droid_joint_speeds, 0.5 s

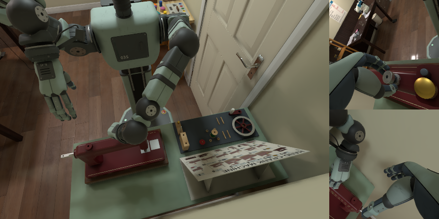R joints 161 38 65 111 78 -24 -20, 438 -187 478, 0 0 -100, 100 0 0, 81, tips 13 -10 103, 18 89 104, 3 90 105, -11 90 102. L joints 116 -7 45 63 3 -69 -103, 467 -100 250, -1 1 -100, 69 73 0, 31, tips 12 -17 104, 20 -61 105, 5 -61 105, -8 -34 55. Torso joints 783. Base. Camera 750 -7 849, -52 13 -85, 24 97 0

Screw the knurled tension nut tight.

[0.00, 0.01, 0.00, 0.00, 0.00, 0.00, -0.01, 0.00, 0.000, 0.000, 0.000, 0.000, 0.000, 0.000, 0.000, 0.000, 0.000, 0.000, 0.000, 0.000, 0.19, 0.44, 0.32, 0.95, 0.50, 1.50, 1.12, 0.61, 0.000, 0.000, 0.000, 0.000, 0.000, 0.000, 0.000, 0.000, 0.000, 0.000, 0.000, 0.000, 0.000, 0.000, 0.000, 0.000]
